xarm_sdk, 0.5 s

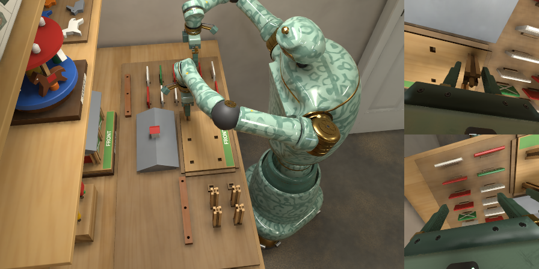R 444 -304 197, 0 0 -100, 0 100 0, 110. L 496 -88 99, 1 0 -100, -1 -100 0, 46. Base. Camera 540 874 1193, -7 -60 -80, -99 11 0
right.set_servo_cartesian([443.5, -304.5, 197.2, 179.9, 0.2, -180.0])
right.set_gripper_position(850)
left.set_servo_cartesian([495.8, -88.1, 99.3, -179.8, -0.8, -0.3])
left.set_gripper_position(359)
base.move(0.0, 0.0, 0.0)

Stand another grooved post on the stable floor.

right.set_servo_cartesian([443.6, -304.6, 197.2, 179.9, 0.2, -180.0])
left.set_servo_cartesian([496.1, -88.2, 146.7, -179.8, -0.7, -0.3])
